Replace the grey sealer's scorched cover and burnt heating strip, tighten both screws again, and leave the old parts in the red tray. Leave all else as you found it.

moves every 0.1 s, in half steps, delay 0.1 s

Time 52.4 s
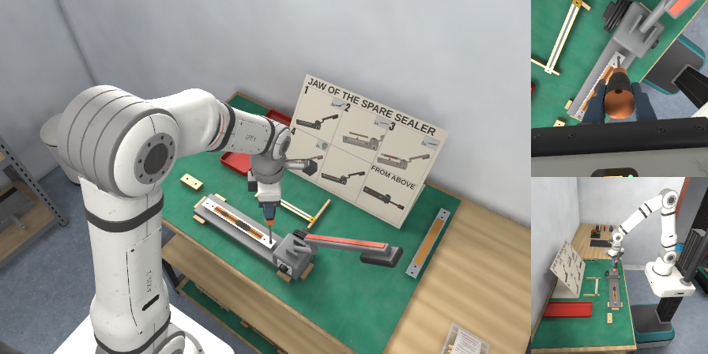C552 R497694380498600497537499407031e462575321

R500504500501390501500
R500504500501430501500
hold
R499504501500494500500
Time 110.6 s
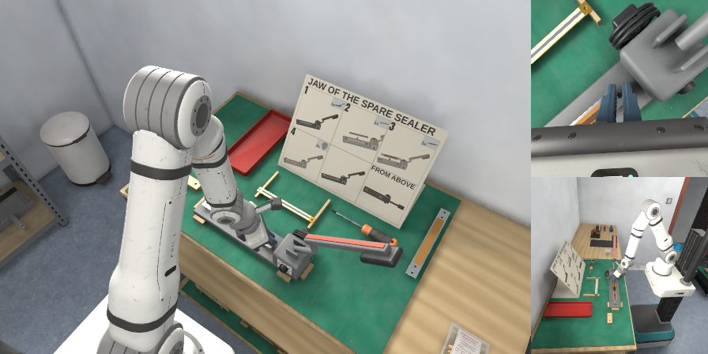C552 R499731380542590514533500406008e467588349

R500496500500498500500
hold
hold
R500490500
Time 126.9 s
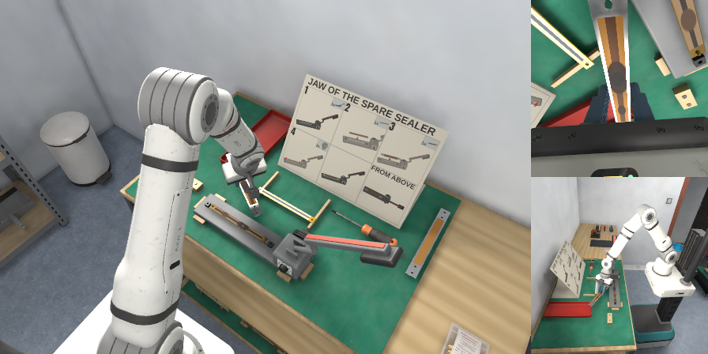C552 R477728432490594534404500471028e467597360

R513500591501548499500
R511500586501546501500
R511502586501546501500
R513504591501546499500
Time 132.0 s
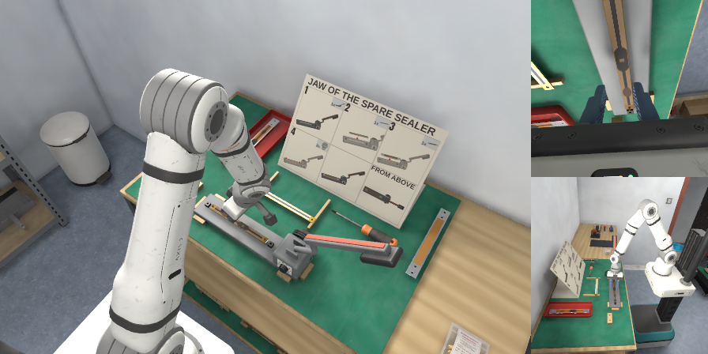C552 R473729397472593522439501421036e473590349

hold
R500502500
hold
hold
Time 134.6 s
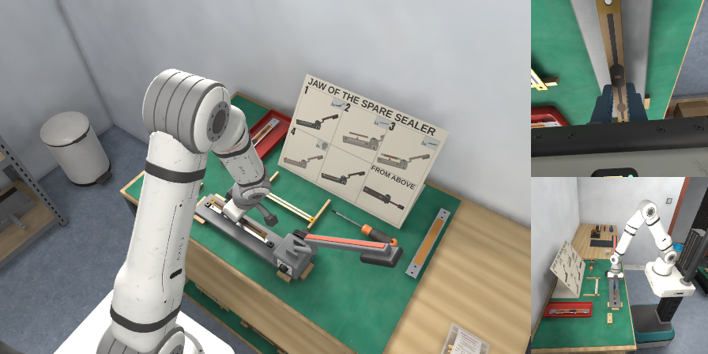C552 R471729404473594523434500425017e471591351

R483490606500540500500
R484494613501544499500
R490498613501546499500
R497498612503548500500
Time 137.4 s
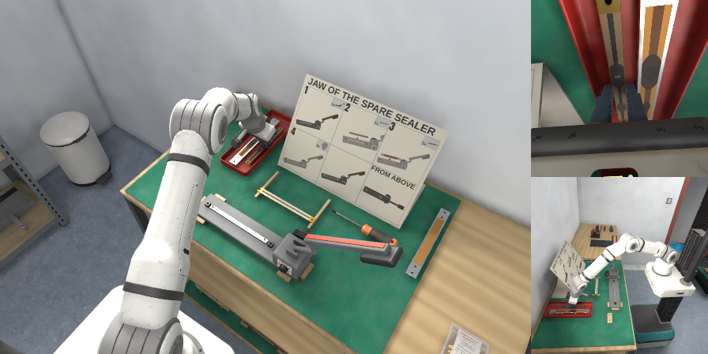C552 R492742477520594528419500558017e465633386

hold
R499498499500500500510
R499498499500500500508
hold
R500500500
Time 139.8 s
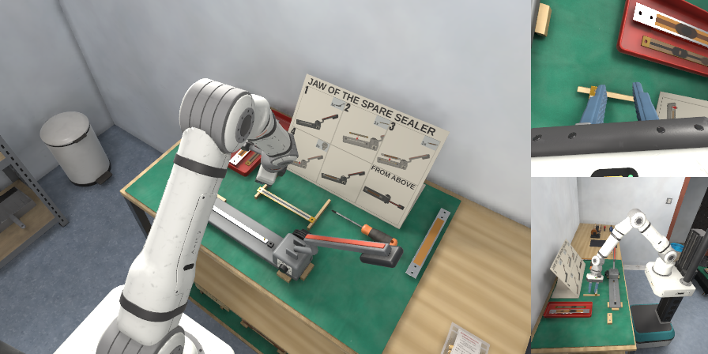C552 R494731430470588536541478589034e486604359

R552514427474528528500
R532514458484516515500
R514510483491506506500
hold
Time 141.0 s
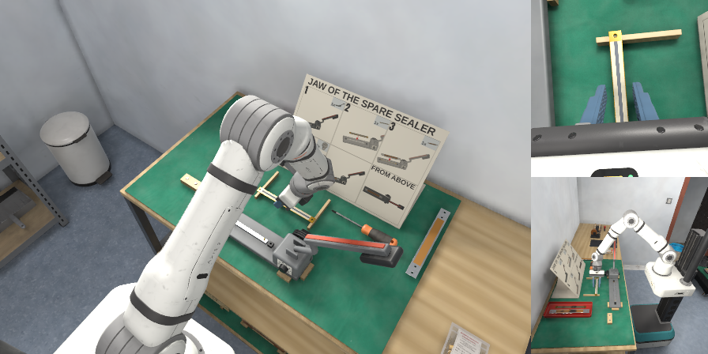C552 R504740418461587528559500581034e496611359

hold
hold
R500498500500500500479
hold
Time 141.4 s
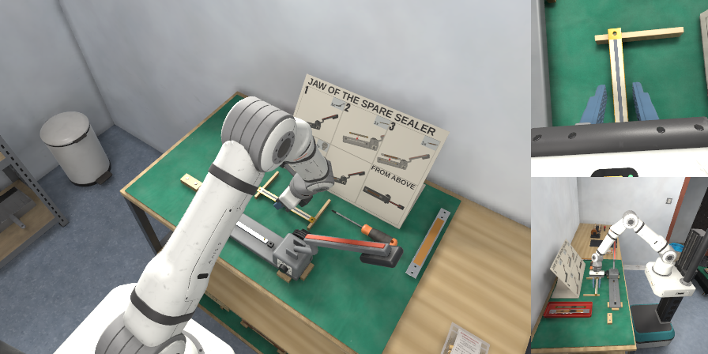C552 R504740418461587529559500581031e496611359

hold
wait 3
R499500499500500500494
hold
hold
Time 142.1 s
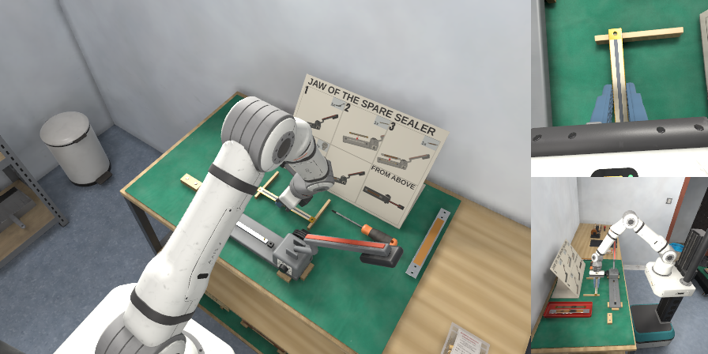C552 R504740418461587529559500581017e496611359

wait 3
R500494500
R500486500
R500476500
R494468497
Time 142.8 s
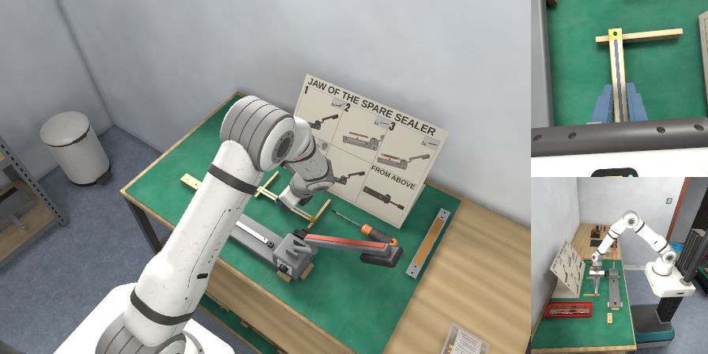C552 R504737418461587529559500581017e495609358

R464462482
R428462469
R406474457
R397488455
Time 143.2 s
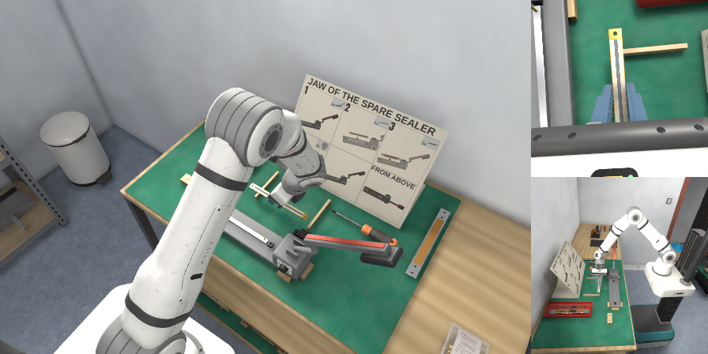C552 R494730413461588529559500581017e487599353

R402498456
R414502460
R447504474
R478504488
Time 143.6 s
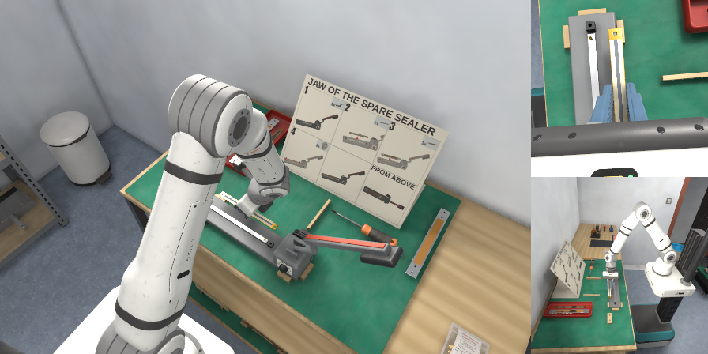C552 R474730404461588529559500581017e478594352

hold
hold
hold
R492502483501500501500
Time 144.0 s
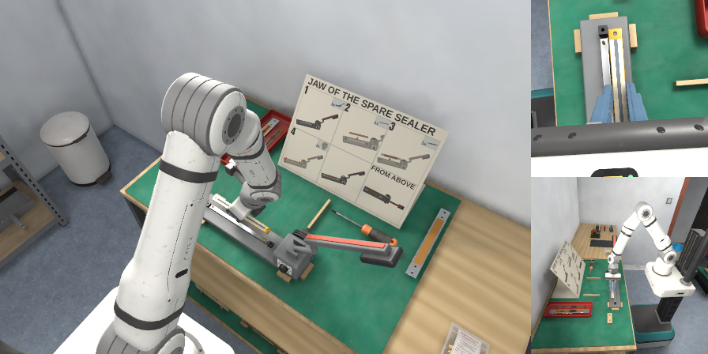C552 R473730403461588528559500581017e478594352

R485504470503498503500
R489506477
R496510493
R500512500
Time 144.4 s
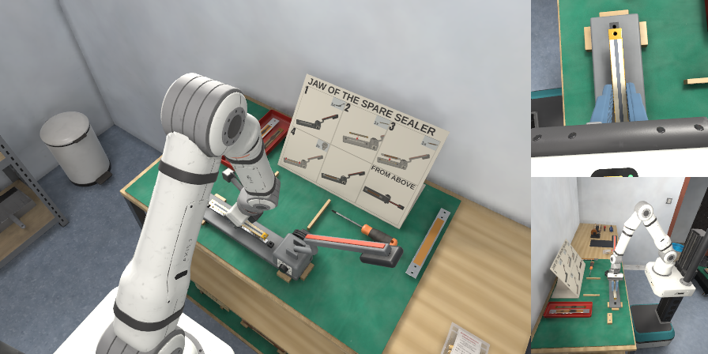C552 R471732399460587529558500581017e478594352

R500510500
R500512500
R500514500
R500512500
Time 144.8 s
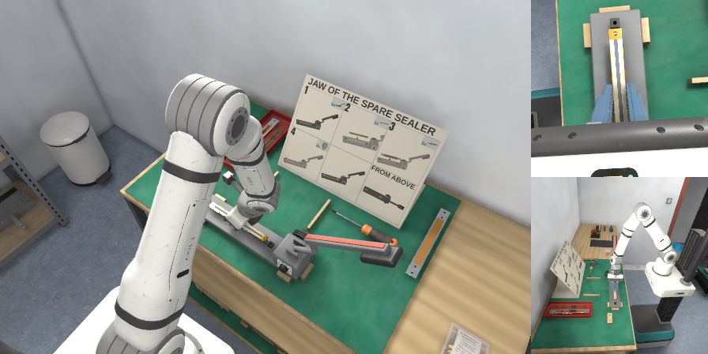C552 R471735399460587529558500581017e479596354

R500506500
R500502500
hold
hold
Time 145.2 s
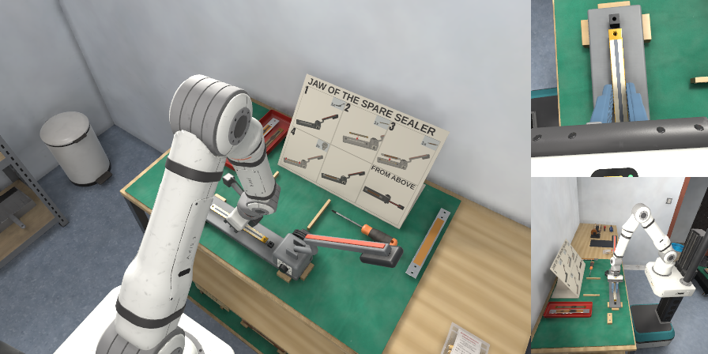C552 R471736399460587529558500581017e480597354

R500500500501500501510
hold
hold
hold
hold
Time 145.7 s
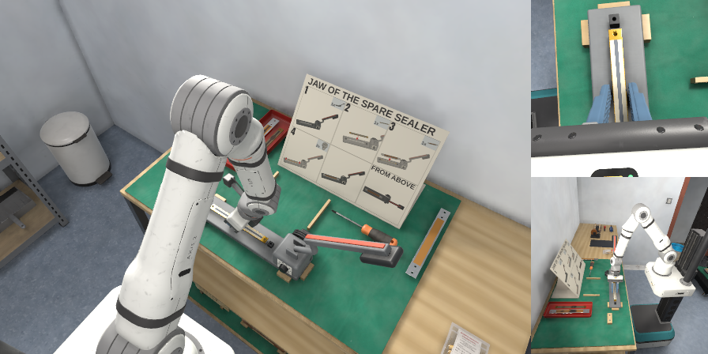C552 R471736399459587529558500581027e480597354

hold
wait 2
R500478500
R507458502503496497519
R544452511516480482500
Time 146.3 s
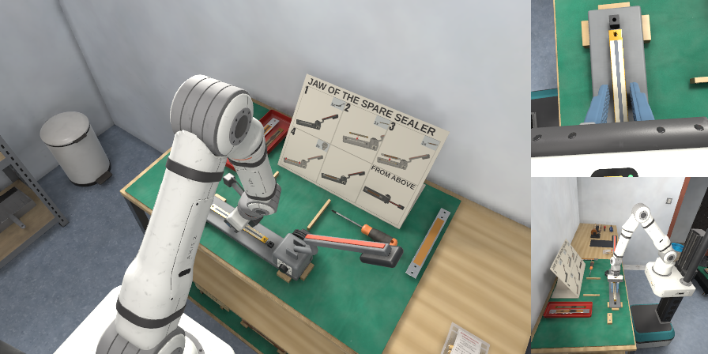C552 R471731399460587530557498582031e478594351

R586460523530464465500
R614472523533456457500
R623484515526456455500
R626490506521458455500
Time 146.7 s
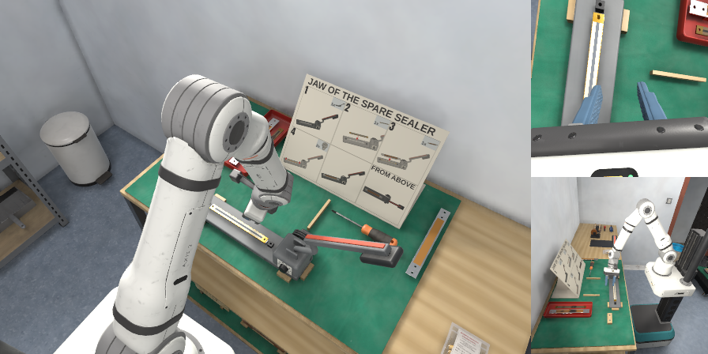C552 R490725403473588538531470590046e483591344

R627496499513460456500
R626500492509464458500
R626504489506464460500
R625506485501466463500
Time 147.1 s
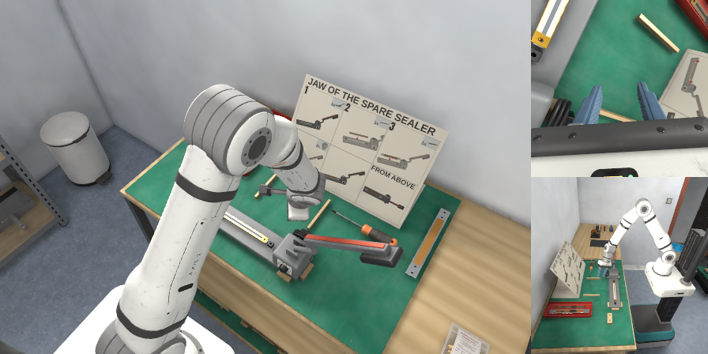C552 R521724402492590542487457589046e491593341

R623508481499468465500
R622510477496468467500
R622510474495468469500
R621512472492470472500
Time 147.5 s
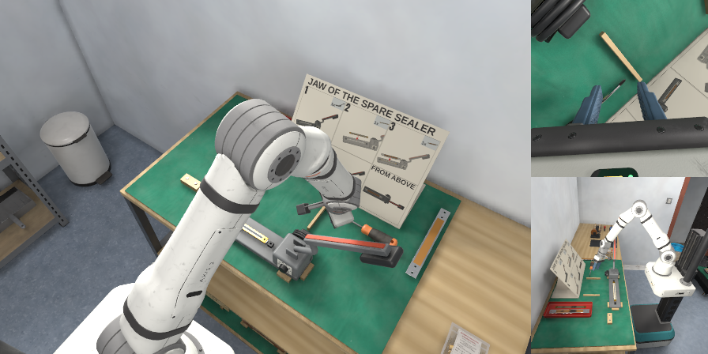C552 R545726398503592540459465584046e502598338

R619514471491472473500
R619514468490474476500
R619516465489474477500
R618518464488474479500
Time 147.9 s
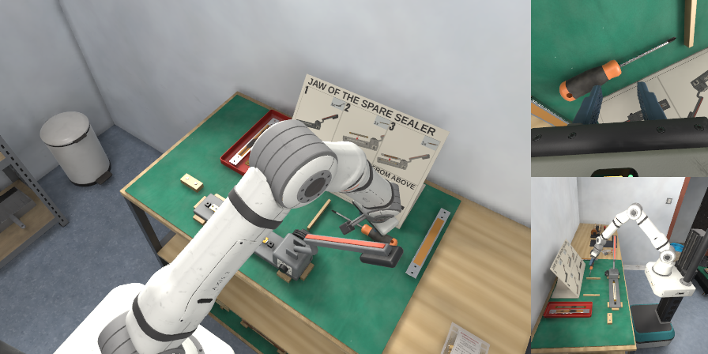C552 R571729392512593535436480574046e513607336

R615520464488474481500
R608524462488476484500
R597524465489480486500
R564520477493488490500
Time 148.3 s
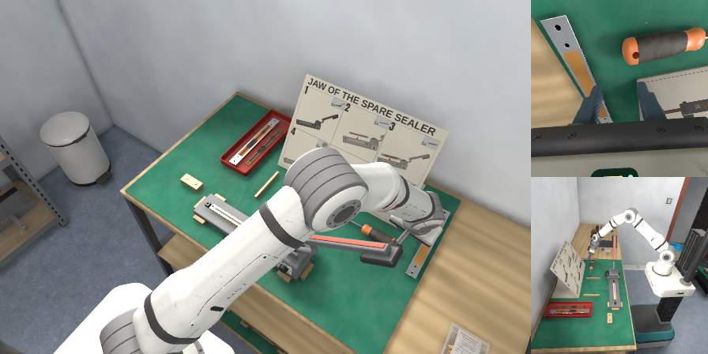C552 R596734384518594530421495561046e524619333

R528512489497494494500
R507506496
R501502499499500499500
hold
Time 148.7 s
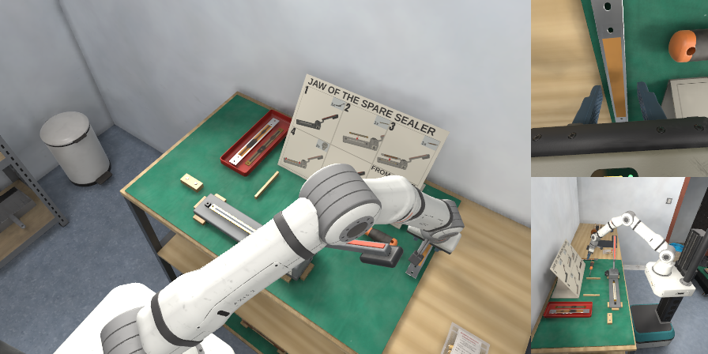C552 R602736381520594529418500558046e526621333

hold
R506512506500502500500
R513524510
R510528507
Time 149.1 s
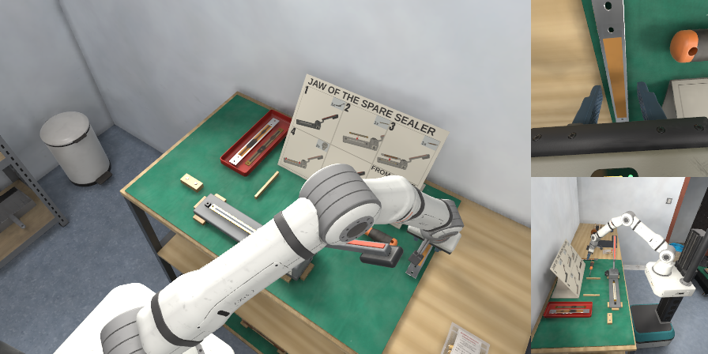C552 R603739382520594528419500558046e527624334

R503522503
R499512499
hold
hold
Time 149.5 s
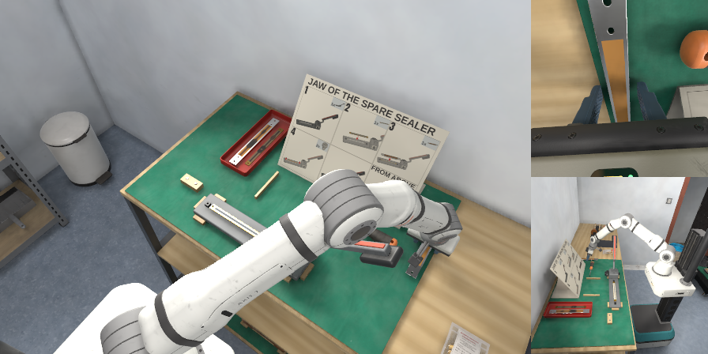C552 R604742383520594528419500558046e528627334

R500500500500500500477
hold
hold
R500498500
hold
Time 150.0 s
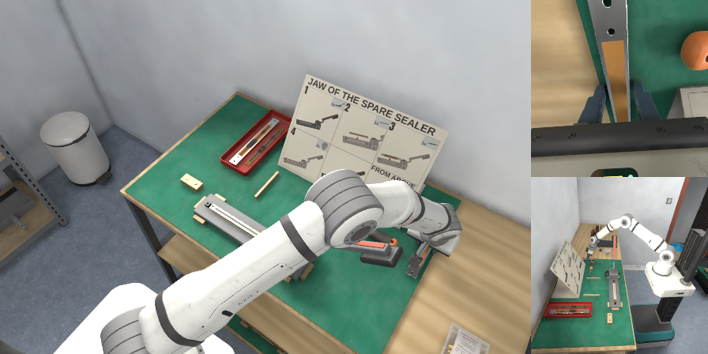C552 R604742383520594528419500558028e528627334

hold
hold
R500498500500500500493
R500498500500500500504
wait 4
R500494500
R500486500
R499476499
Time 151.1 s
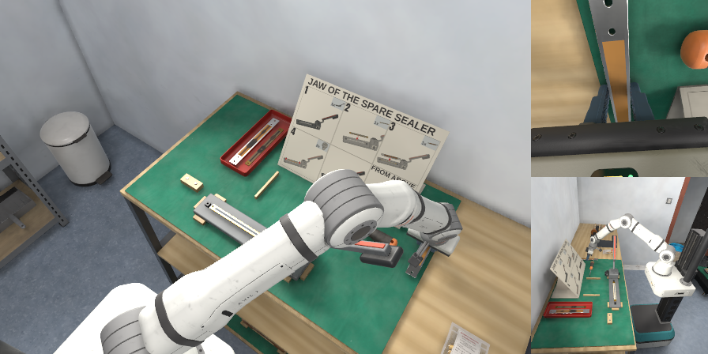C552 R604741383520594528419500558028e528626334

R496462499500504500500
R476434498500516500500
R453408498500530500500
R438396499500536500500
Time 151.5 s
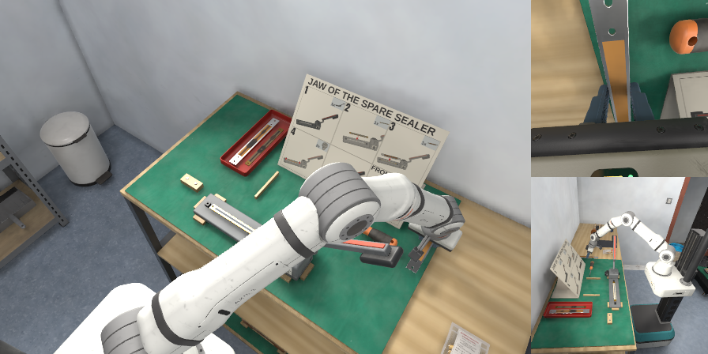C552 R600730382523594526424500565028e520614333

R431398500500538500500
R425402500500540500500
R422404500500540500500
R418406502500540500500
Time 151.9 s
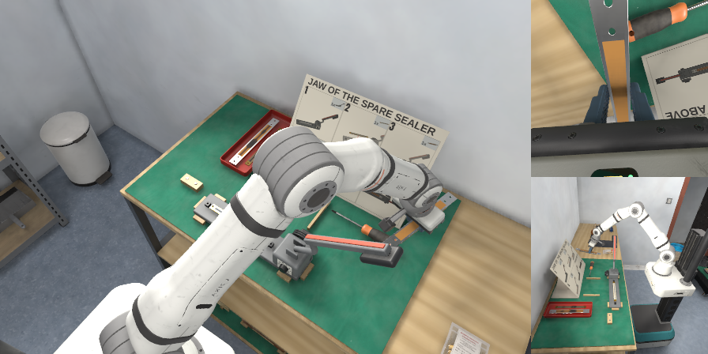C552 R585708382530594519446500584028e503595331

R414412503500542503500
R408418506500542503500
R404422507500542500500
R399430508500542500500
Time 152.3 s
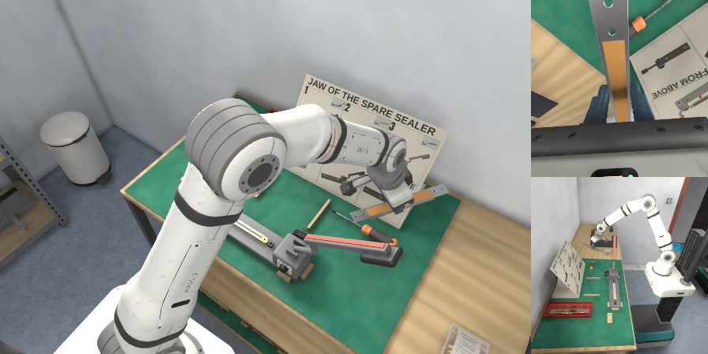C552 R566690383533594509474500597028e484583327

R394438511500542500500
R389452515499542501500
R384464518499544501500
R381480521500542500500
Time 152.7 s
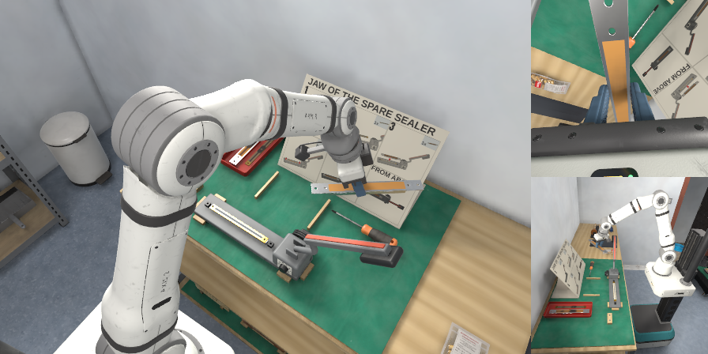C552 R543677386535594498506500600028e469577323

R379496525500538500500
R382516528501536501500
R385534531500532503500
R391550531500528503500
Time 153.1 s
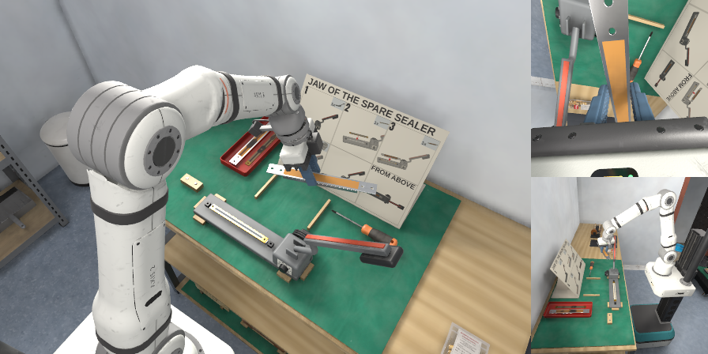C552 R517678391533594489534499594028e461576326

R396562531500524500500
R403574532500520500500
R409582532501518501500
R419590531500514503500
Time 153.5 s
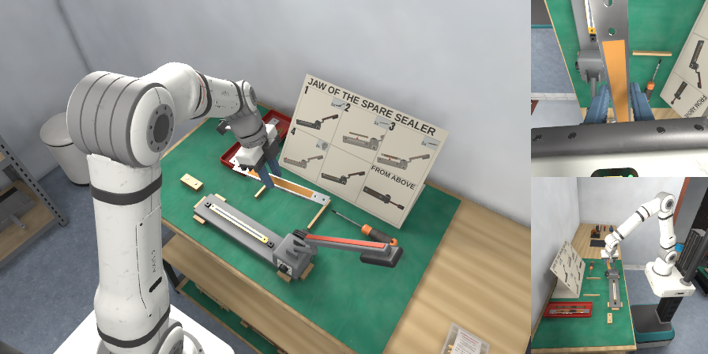C552 R493694398530594483551499586028e458580338

R425596531500512503500
R430600531501510501500
R436602529501506501500
R444598526501504501500
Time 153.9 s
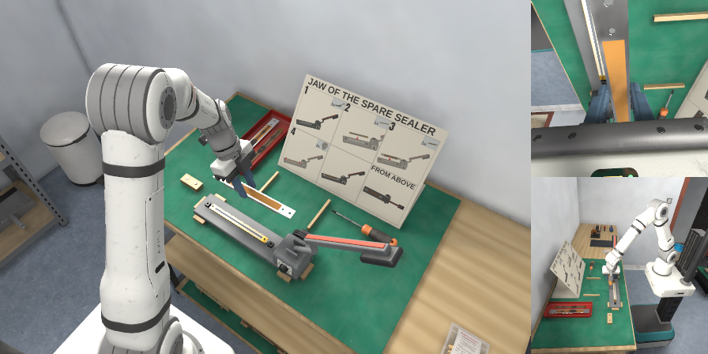C552 R478716405528594480557500582028e454590355

R456590523
R473558515
R489526505
R497506500
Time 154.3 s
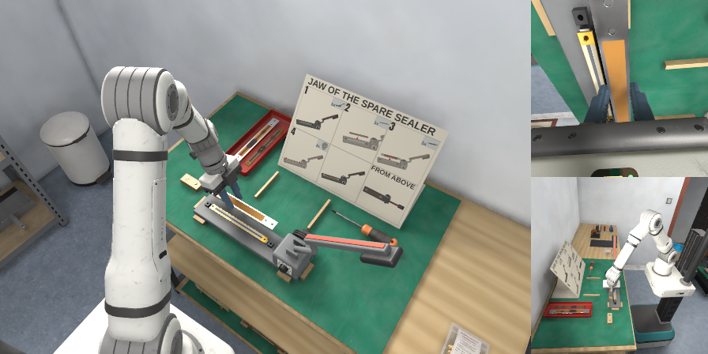C552 R471729408528594480558500582028e451599365

hold
hold
R498508463
R497516433
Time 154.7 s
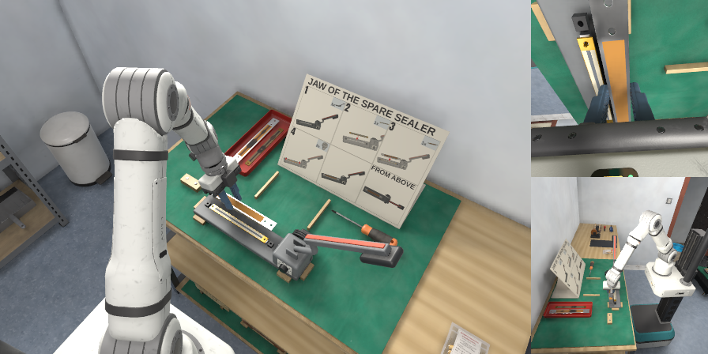C552 R471730405528594480558500581028e451598364

R497516448
R499512482
R501512499
R501510501
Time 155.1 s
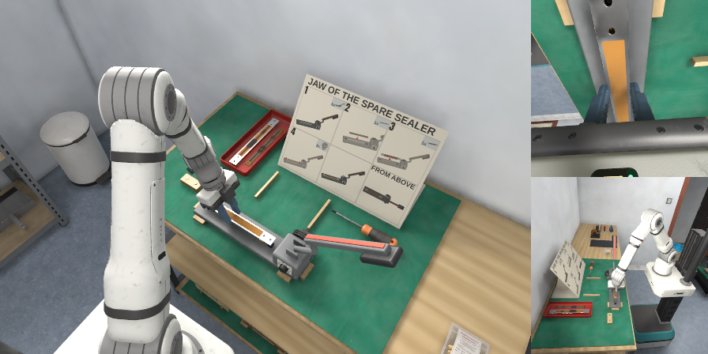C552 R471733399528594480558500582028e452597363

R500510500
R499510499
R499512501
R499510501
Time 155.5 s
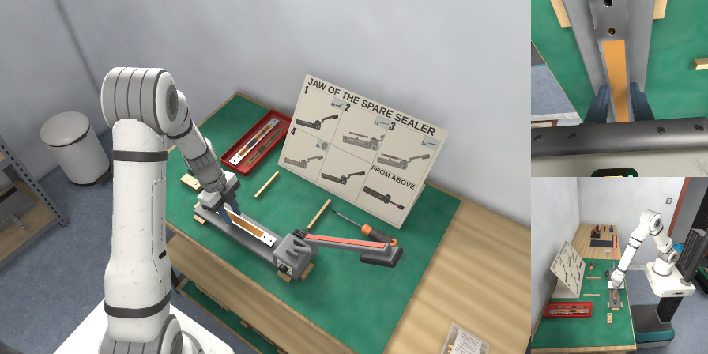C552 R471735399529594480558500582028e451599365

hold
hold
R499490501
R494474500
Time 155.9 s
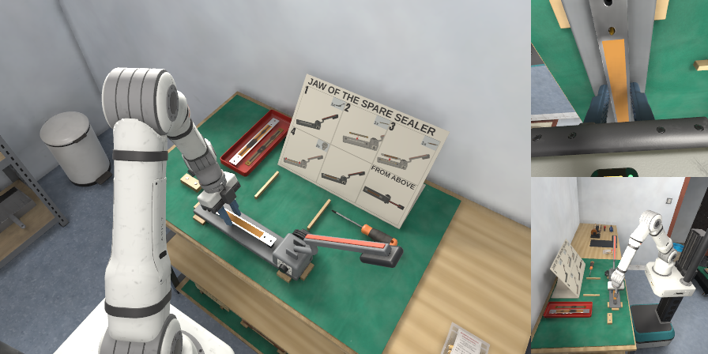C552 R471735399528594480558500582028e451598364

R468464492
R445468484503502503500
R456486487
R480500494500500503500
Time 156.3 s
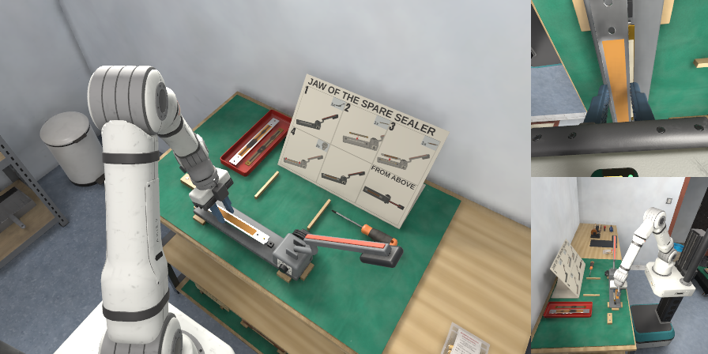C552 R463729396527594481558499581028e447593359

hold
hold
hold
hold
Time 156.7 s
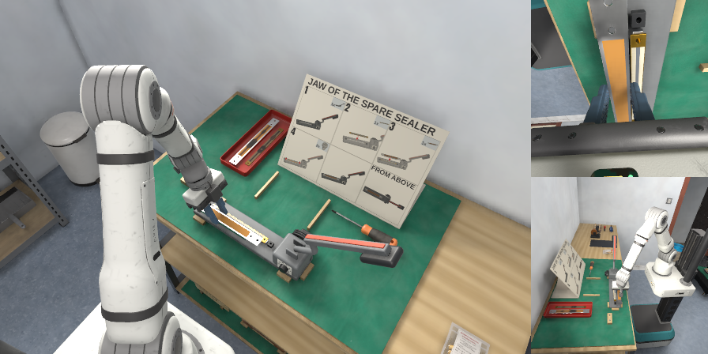C552 R462729396526595481558500581028e447594359

R535512508
R563522514
R549520511
R514512503500500500500
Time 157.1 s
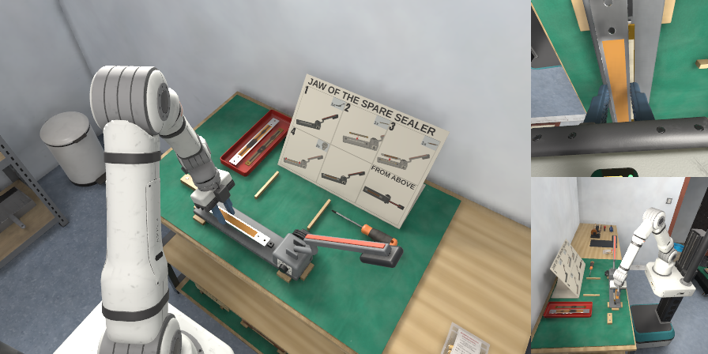C552 R471733398526595481558501581028e452596362

R499508499
R500510500
R501512501
R500510500
